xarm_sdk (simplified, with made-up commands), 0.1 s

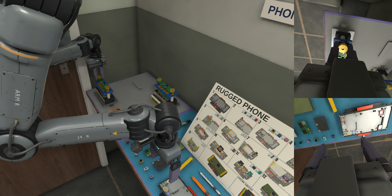R 240 -329 925, 0 0 -100, 0 -100 0, 94. L 264 348 914, 0 0 -100, 100 -4 0, 24. Base. Camera 1 -640 1497, 40 69 -60, 86 -51 -2
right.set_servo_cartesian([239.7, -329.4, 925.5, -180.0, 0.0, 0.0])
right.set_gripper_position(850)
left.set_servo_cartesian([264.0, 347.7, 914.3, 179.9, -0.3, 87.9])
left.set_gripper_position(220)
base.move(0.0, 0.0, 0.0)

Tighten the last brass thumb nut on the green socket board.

right.set_servo_cartesian([240.0, -330.1, 925.4, -180.0, 0.0, 0.0])
left.set_servo_cartesian([264.3, 346.7, 914.4, 179.9, -0.3, 62.9])
left.set_gripper_position(310)
base.move(0.1, -0.2, 0.0)
